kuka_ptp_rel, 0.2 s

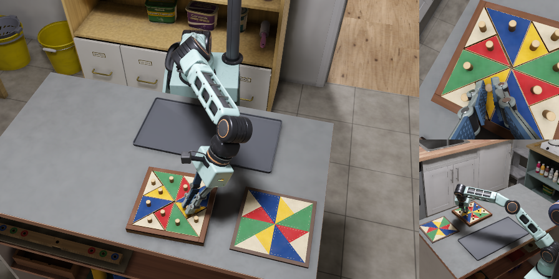R joints 1 55 44 43 118 -90 87, 723 49 47, 23 -40 -89, -87 -49 0, 11. Torso joints 137. Camera 1375 163 1074, -66 -6 -75, -8 100 -1

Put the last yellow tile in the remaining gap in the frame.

PTP_REL {A1 0.01, A2 -0.05, A3 0.00, A4 0.08, A5 -0.01, A6 0.03, A7 0.03}
GRIP(26.5)
